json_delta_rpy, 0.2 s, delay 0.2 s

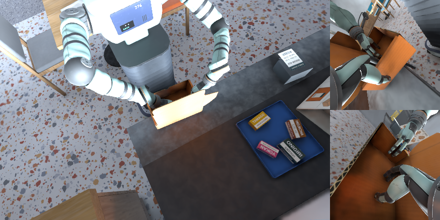R 463 -38 794, 8 -3 -100, 44 90 1, 48, tips 12 14 103, 19 78 105, 4 71 105. L 485 124 819, 17 -2 -99, 11 99 0, 20, tips 10 -35 104, 22 -68 109, 0 -68 111. Base. Camera 829 -126 1682, -39 7 -92, 45 88 -12

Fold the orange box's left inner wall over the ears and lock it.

{"right": {"position": {"x": 0.5, "y": 0.1, "z": -0.3}, "grip": 0.63}, "left": {"position": {"x": 0.5, "y": 0.2, "z": -0.3}, "grip": 0.02}}
